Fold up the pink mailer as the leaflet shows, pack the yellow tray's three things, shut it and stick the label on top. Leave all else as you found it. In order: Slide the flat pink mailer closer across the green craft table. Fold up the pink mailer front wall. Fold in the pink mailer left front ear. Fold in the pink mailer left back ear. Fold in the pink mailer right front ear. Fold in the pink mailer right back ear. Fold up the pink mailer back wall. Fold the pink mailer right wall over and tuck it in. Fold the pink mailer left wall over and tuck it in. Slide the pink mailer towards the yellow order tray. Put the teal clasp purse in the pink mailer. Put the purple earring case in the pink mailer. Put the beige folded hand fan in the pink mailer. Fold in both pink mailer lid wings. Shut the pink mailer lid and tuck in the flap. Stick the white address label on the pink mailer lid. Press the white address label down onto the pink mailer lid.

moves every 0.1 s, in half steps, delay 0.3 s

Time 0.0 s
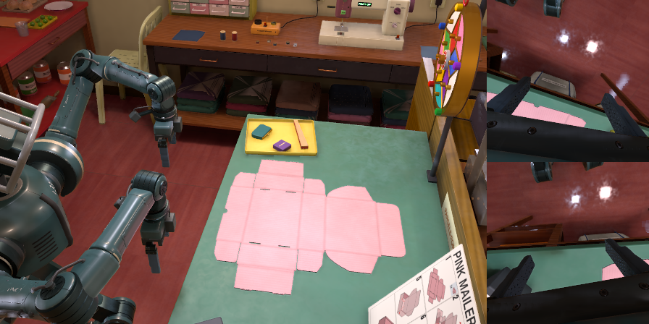C536 R445719449499600500504500600110e418673379 L442704534500600500504500600110e380652577

hold
R500496500 L500496500
R500486500e500486500 L500486500e500486500
R500472500e500470500 L500472500e500470500
R500458500e500458500 L500458500e500458500
R500450500e500454502 L500450500e500454498
R500448500e500454502 L500446500e500454498
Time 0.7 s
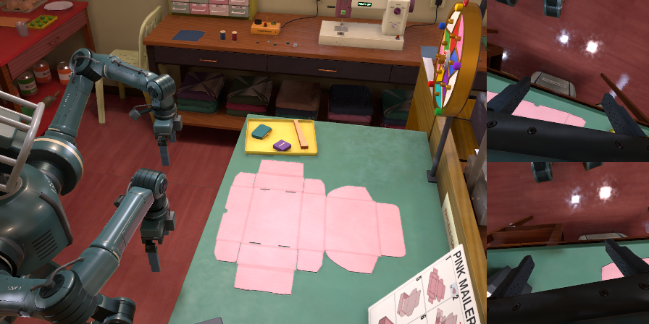C536 R445716449499600500504500600110e418670379 L442701534500600500504500600110e380649577

R500454500e500456500 L500454500e500456500
R500456500e500456500 L500456500e500456500
R500458500e500456500 L500458500e500456500
R500456500e500456500 L500458500e500458500
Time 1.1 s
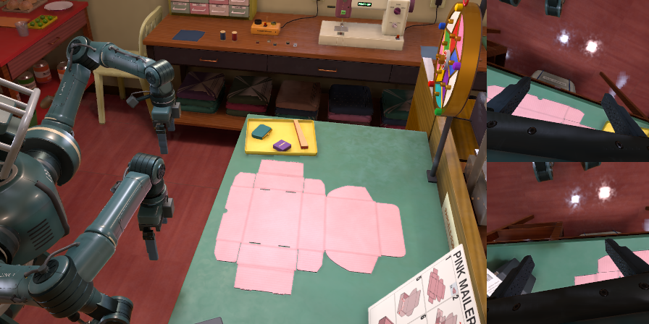C536 R445705449499600500504500600110e418660379 L442690534500600500505500600110e380640577

R500456500e500458500 L500458500e500458500
R500458500e500458500 L500458500e500458500
R500460500e500458500 L500460500e500458500
R500460500e500458500 L500460500e500458500
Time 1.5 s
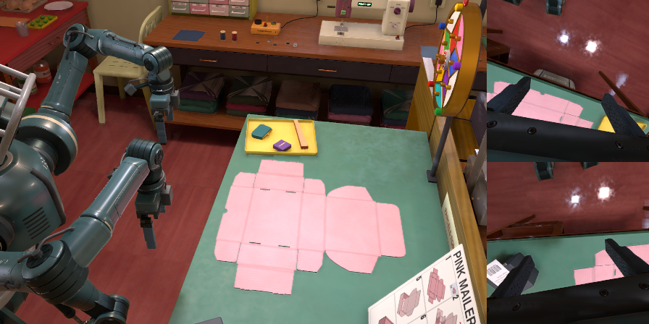C536 R445695449499600500504500600110e418651379 L442680534500600500504500600110e380630577

R500466500e500462498 L500464500e500460502
R500478500e502470498 L500476500e502468502
hold
hold
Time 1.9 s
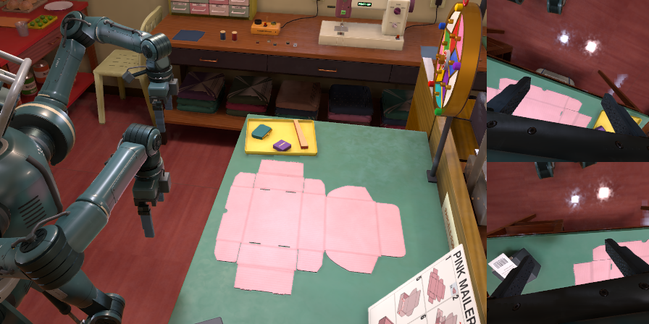C536 R445687449499600500504500600110e418642379 L442672534500600500505500600110e380621577

hold
hold
hold
R522506491500500496460 L500498500500500500460
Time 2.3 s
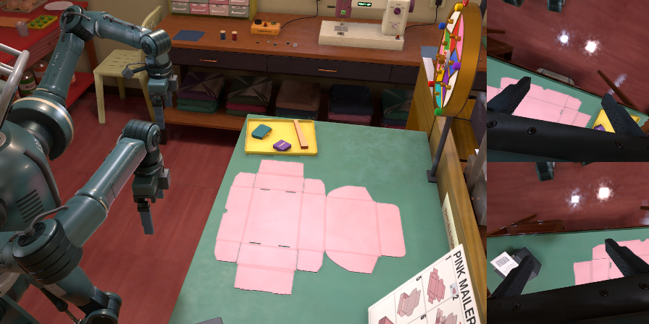C536 R445686449499600500504500600110e418640379 L442671534500600500504500600110e380619577

R545514483500500490460 L500500500500500500460
R567524474500500488460 L500500500500500500460
R583530467500500490460 L500500500500500500460
R591532463500500490460 L500500500500500500460
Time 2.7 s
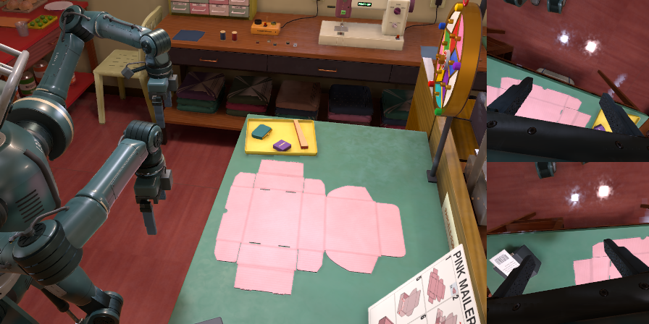C536 R448687447501600500504500600102e418641379 L442671534500600500504500600099e380619577

R591532463500500488460 L500500500500500500460
R589532463500500488460e508516504 L500500500500500500460
R589532465500502488460 L500500500500500500460
R591532465500502488463 L500500500500500500466
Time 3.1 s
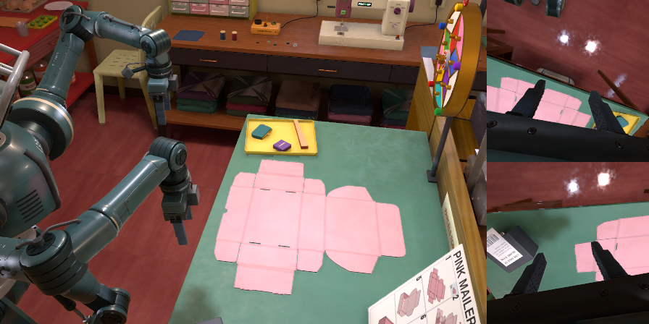C536 R468694440510599500504500600062e420647378 L442671534500600500504500600059e380619577

R591532465498500488500
R591530465498500486500
R587530465500500486500
R573526472500500488500
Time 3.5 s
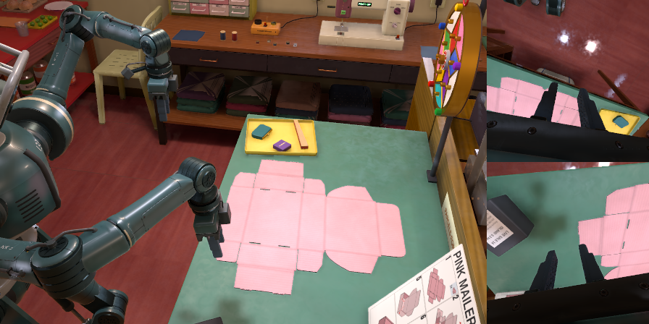C536 R485701433517599499505500600030e422650380 L442671534500600500504500600027e380619577

R555518478500500488500
R530508491
R510502498
hold
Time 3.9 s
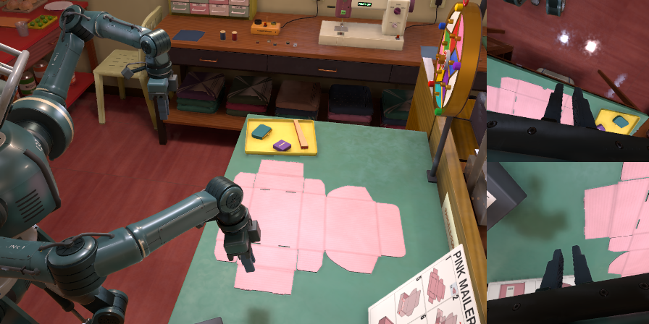C536 R503707426526597499505500600016e425656386 L442671534500600500504500600016e380619577

hold
L502500500
L504500502500500498500
L510500504498502494500
L518502507496502490500
L526504509496502486500
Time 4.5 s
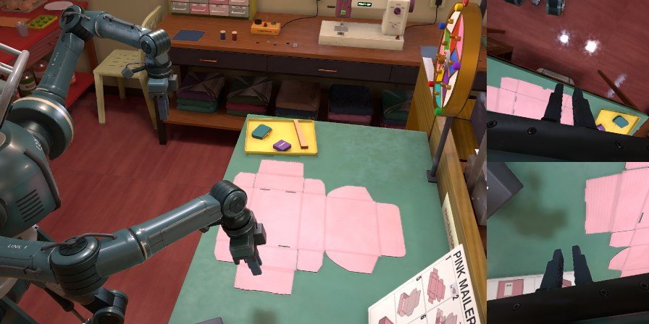C536 R504708425528596499505500600016e426657386 L442671534500600500504500600016e380619577

L532504513495504482500
L539502517493506478500e488514516
L547500521493506474500e487516518
L553500524493506470500e487522520
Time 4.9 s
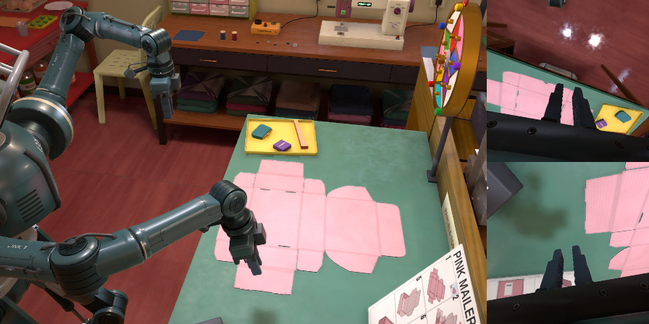C536 R504708425528596499505500600016e426657386 L446671535507600497506502600016e380621579

L559498526495508464500e485528524
L563494530495510460500e485532526
L565488532497512458500e485534528
L565484536499512454500e485538528
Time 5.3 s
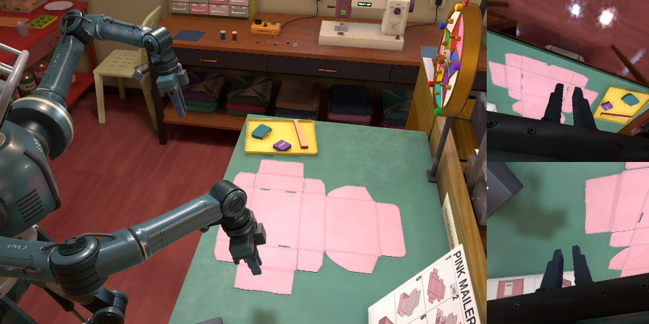C536 R504708425528596499505500600016e426657386 L456671539525596491511506599016e378625583

L567480538501514450500e483544529
L565476540502514448500e483550529
L563470540506516444500e483554529
L557464538508516442500e483556527
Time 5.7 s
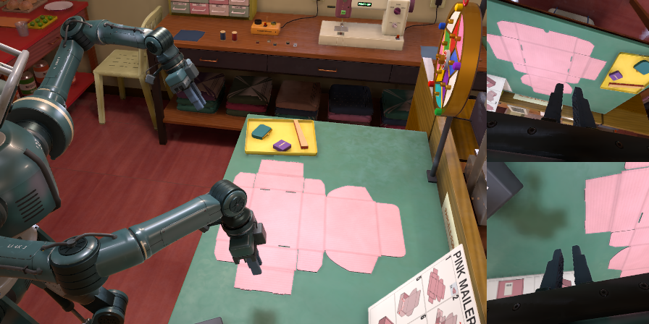C536 R504708425528596499505500600016e426656386 L470669546553584486521504598016e374632589

L549462537512516440500e485562524
L543458533514516438500e485570524
L533458525518516435500e487570520
L521456519520516433500e486572516
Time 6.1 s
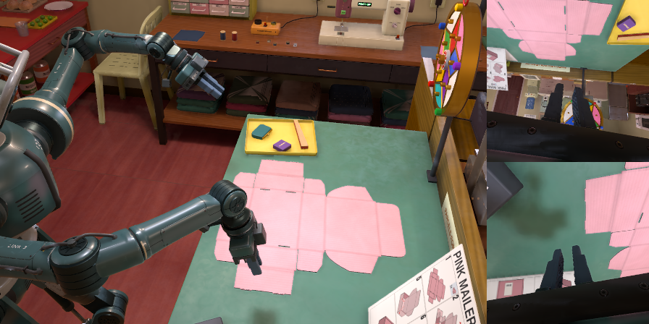C536 R504708425528596499505500600016e426657386 L483663555580557480531489595016e371643595

L506454510524516431500e490576512
L492456502528514427500
L482464495534510433500
L482472495540502445500
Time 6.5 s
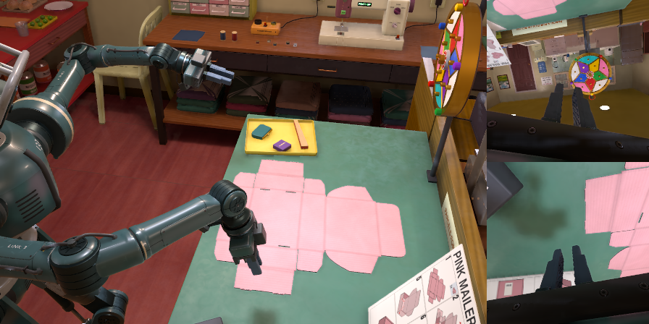C536 R504708425528596499505500600016e426657386 L490653561595517474530462587016e368658599

L488474492545494457500
L492478490547488461500
L498484492555486454500
L506494490568484444500e532560483
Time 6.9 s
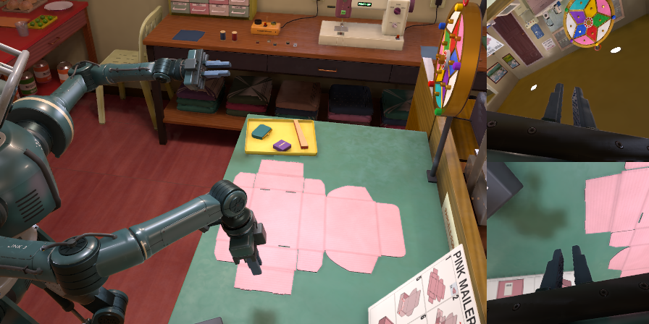C536 R504708425528596499505500600016e426657386 L487645561591476466507428569016e368678600

L513508480580484440500e541560479
L517524457584486437500e547556475
L518536433586488437500
L517546413588492437500
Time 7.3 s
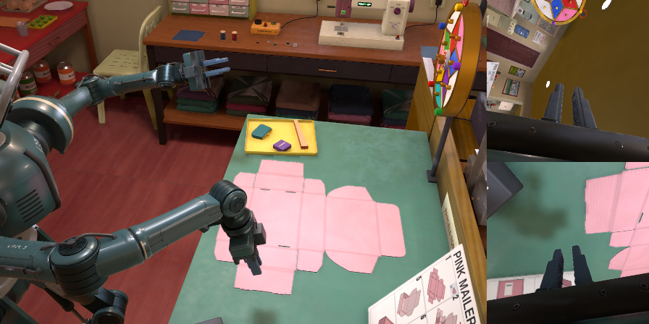C536 R504708425528596499505500600016e426657386 L487642559583460462469409529016e374690597

L517558397590496439500
L515568386590502437500
L512578376590508437500
L510586374588512437500
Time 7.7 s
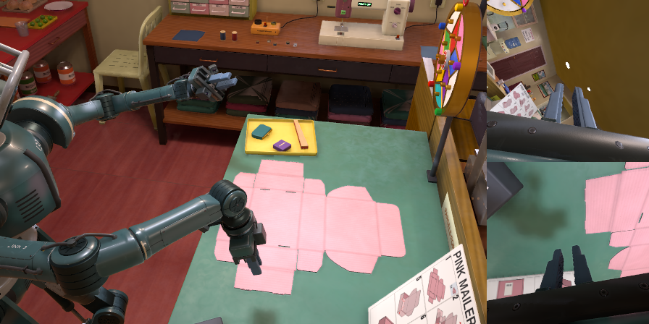C536 R504708425528596499505500600016e426657386 L491649546569455443434428477016e383697592

L506590380588518435500
L501596390586524437500e565484460
L499598402584530439500e561476460
L499598416582534442500e561472458
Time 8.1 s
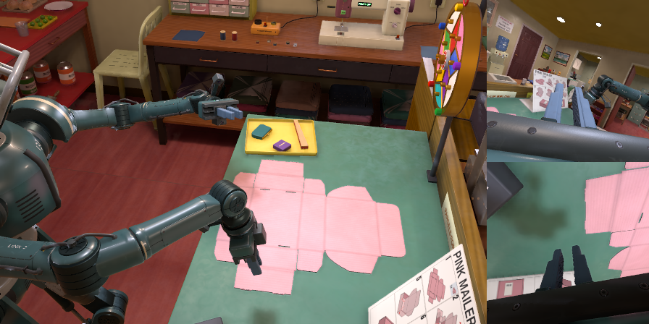C536 R504708425528596499505500600016e426657386 L494665520548475416413491452016e397701583

L500594434580536444500
L501590456576538448500
L503580474575540454500
L508570490573542458500
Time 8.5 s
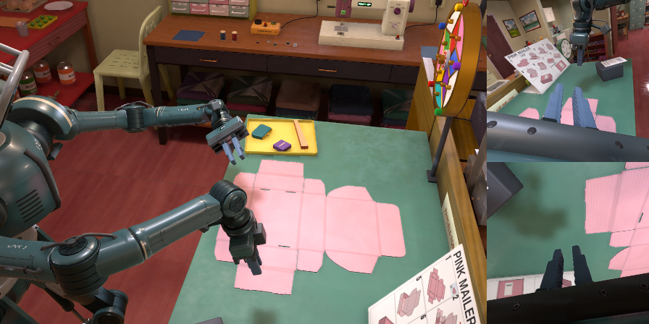C536 R504708425527596499505500600016e426657386 L494689497524522405420559493016e414695571

L512558506571540462500
L515546518565538468500
L517532528561536474500
L519520533559532478500
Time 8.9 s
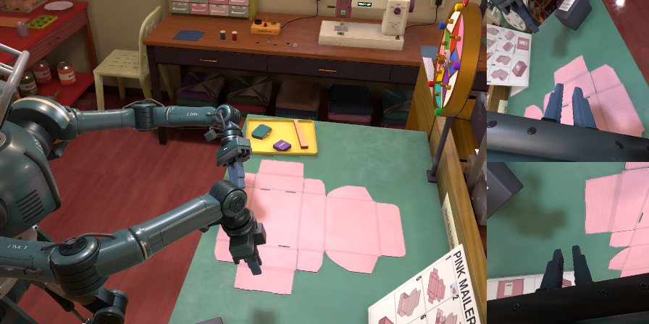C536 R504708425528596499505500600016e426657386 L495704491513560421446571545016e421689565

L517510538555530480500e521466467
L517500538550526485500e515470472
L517494538544522489500e513470474
L515488534540518491500e509472478
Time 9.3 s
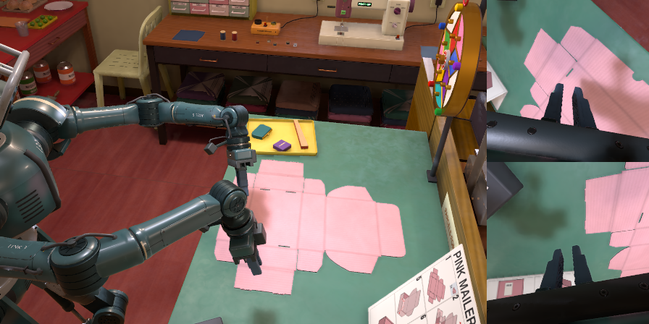C536 R504708425528596499505500600016e426657386 L498712497511587453477549584016e428680557

L513488530534514493500e505480482
L511486526528512493500
L509488522522510495500
L506490516516506498500
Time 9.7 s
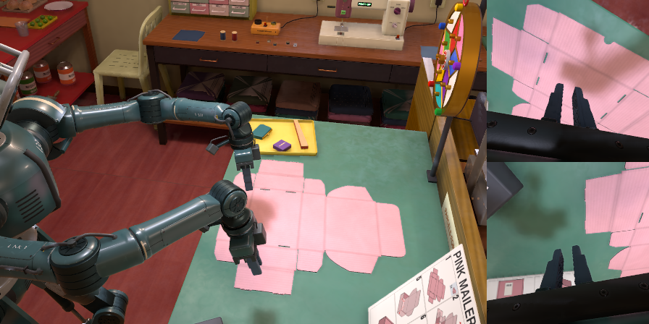C536 R505708425528596499505500600016e426656386 L502711504514597482497519598016e431674551

L502494510
L500496502504502500500
L500498500
L500500498500500500500
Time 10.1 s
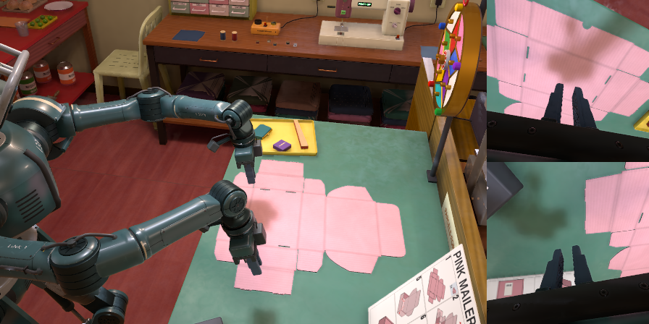C536 R504708425528596499505500600016e426657386 L504708509517599498504501600016e432670548

hold
hold
B500501500
B501505498
B501509497
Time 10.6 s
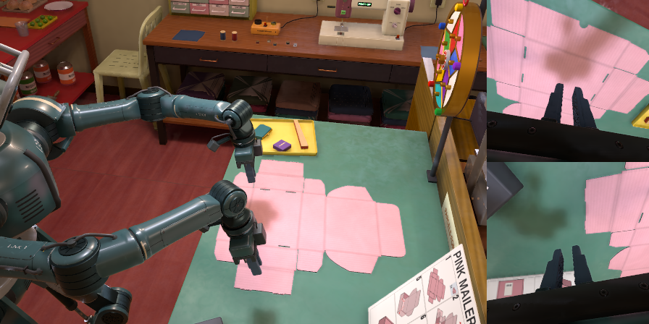C536 R504708425528596499505500600016e426657386 L504708509517599499505500600016e432670548

B502514496
B503518494
B504522493
B504525492
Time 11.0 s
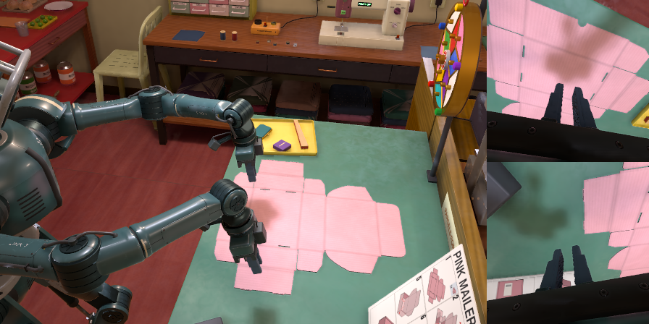C536 R505708427528596499506500600016e426657389 L505708512517599499506500600016e433670551

B504529491
B504531490
B505533489
B506535488
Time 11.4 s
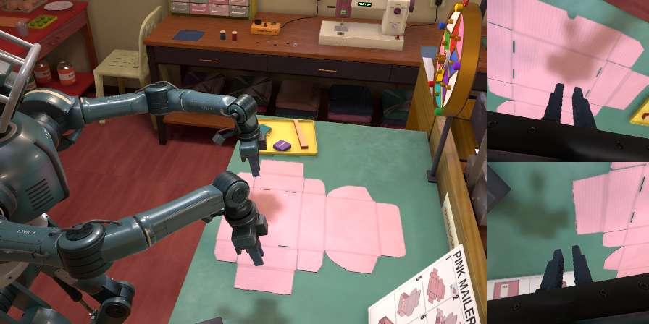C536 R506708433527596498508500600016e426657395 L507708517517599499508500600016e436670557

B506537488
B506538488
L500500502 B506538488
B506538487
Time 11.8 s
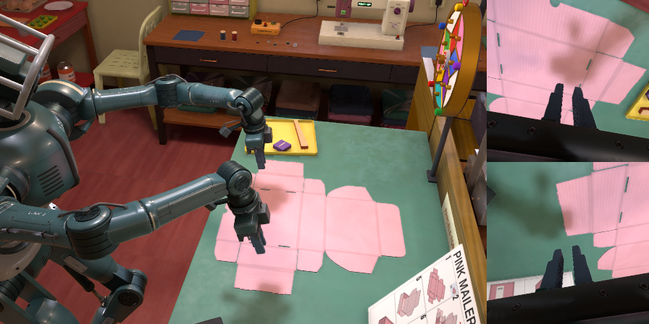C536 R508708443527596497512500599016e427657409 L513708527517599498511500599016e444670571

B506537487
B506536488
B505534489
B505532490
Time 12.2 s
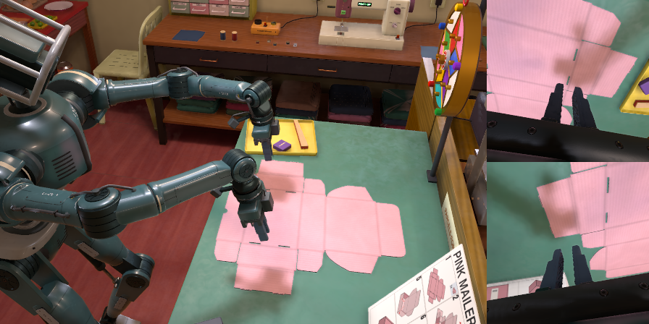C536 R511708454527596496515500599016e428657423 L518708537517599497515500599016e451670583

B504529491
B504527492
B503523492
B503519493
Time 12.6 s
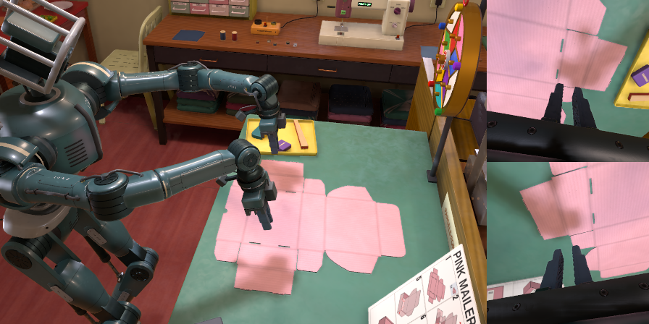C536 R513708461527596495518500598016e429657431 L523708545517599497518500598016e456670591

B502515495
B502511497
B501507498
hold
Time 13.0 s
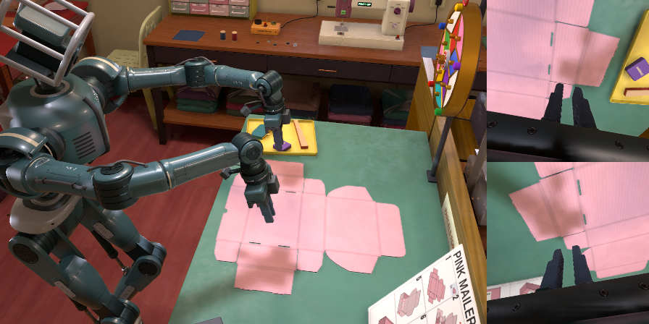C536 R514708467527596494520500598016e430657440 L527708550517599497520500598016e461670599

hold
R502502498 L502502500
R512518490498500494500 L514516504498500494500
R523536479498500488500 L528534509498500488500
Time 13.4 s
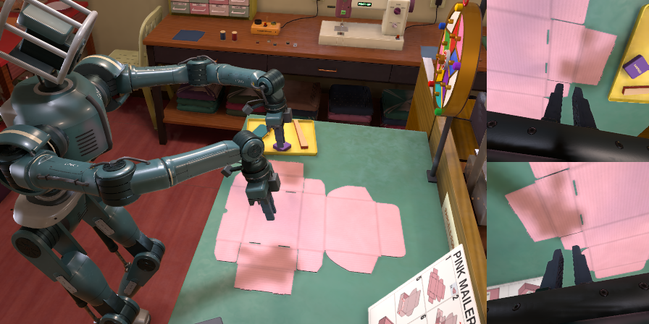C536 R515708469527596494521500598016e431657442 L527708552517599496521500598016e463670601

R535556465498500484500 L544552515498500486500
R545570455498500484500 L554564514498500486500
R549578453496498484500 L559570516498500486500
R551576454496498484500 L561570516498500486500
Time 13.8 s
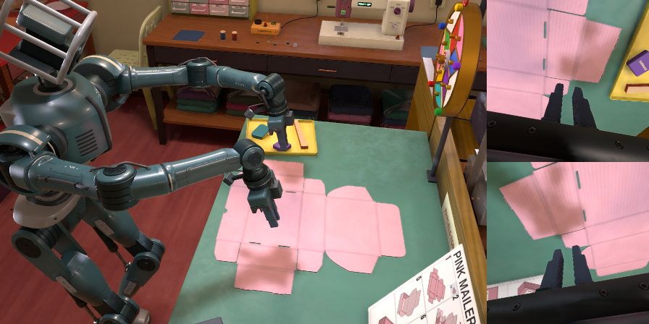C536 R518713466532594493521500598016e431659441 L532713553522597495521500598016e462672602

R549574455497500482500 L561570518498500486500
R547572455497500482500 L559568516496500486500
R541562461496500484500 L548556515498500484500
R531548473496498486500 L536544511498500486500
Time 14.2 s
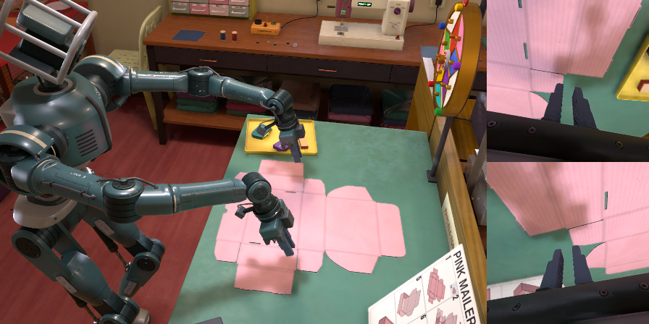C536 R530731454545589491520500598016e433671443 L546730557533594493520500598016e463679598

R516536488498498490500 L518536503498500490500
R502532498 L502532498
R492524508 L490524494
R482516515 L480516493
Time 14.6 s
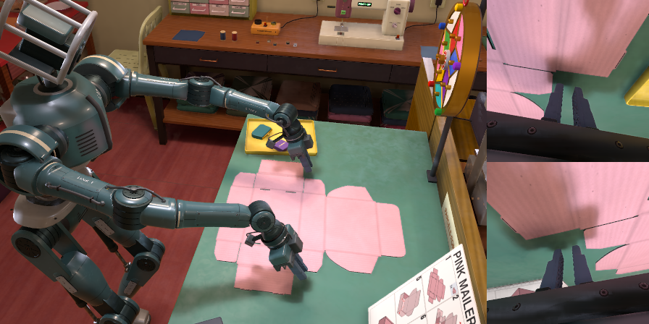C536 R536743448553584490519500598016e434680447 L554741560541591492520500598016e462684593

R466510515500500504500 L466508493500500502500
R446512514502500508500 L448510494
R428514508502500512500 L434510496500500506500
R418514502502500516500 L428510496500500508500
